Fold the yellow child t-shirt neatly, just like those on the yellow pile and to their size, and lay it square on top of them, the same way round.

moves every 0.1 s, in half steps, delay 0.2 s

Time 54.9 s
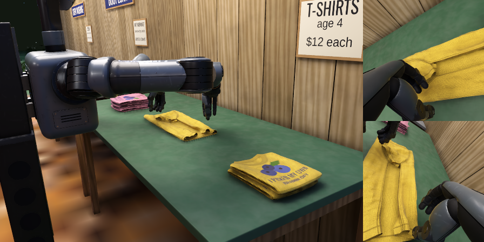C517 R522586565500600500501500600036t517521624i526573625m506573625r485573621e507527452 L463587596484597480440474424036t517479624i526427625m506427625r485427621e372556616

R509500484500504500500 L512500491500504500500 B500500513
R511500481500504500500 L516498488500504500500 B500500514
R511500476500504500500 L519500488500504500500 B500500516
R515498474500506500500 L520500486500506500500 B500500517
R516500472500506500500 L521500484500506500500 B500500518
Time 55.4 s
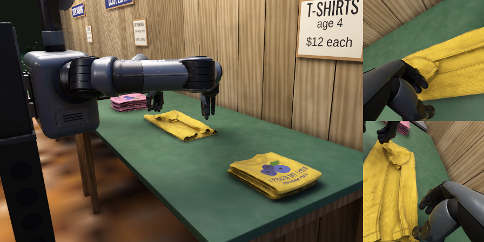C517 R521586567500600500500500600036t517521624i526573625m506573625r485573621e509527454 L461587598484597480441474423036t517479624i526427625m506427625r485427621e370557615

R515500470500506500500 L524500482500506500500 B500500519
R516500468500508500500 L526500483500508500500 B500500520
R520498465500508500500 L527498481498508499500 B500500521
R521500464500508500500e497488466 L528498479498508499500 B500500523
R521500464500508500500 L529500478500508500500 B500500523
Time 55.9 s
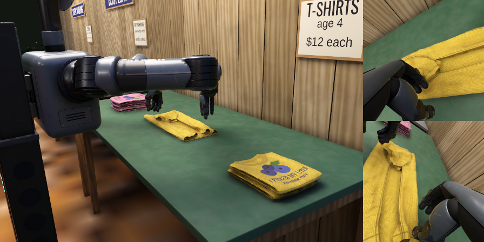C517 R520586568500600500499500600036t517521624i526573625m506573625r485573621e511526455 L460587598484597480442474423036t517479624i526427625m506427625r485427621e369559614

R522500462498508499500 L531500479500508500500 B500500524
R524500458498508499500 L534500478500508500500 B500500524
R523500456500510500500 L536500477501508498500 B500500524
R525500457500510500500 L536500474501510498500 B500500524
R525500457500510500500 L536500474500510500500 B500500524
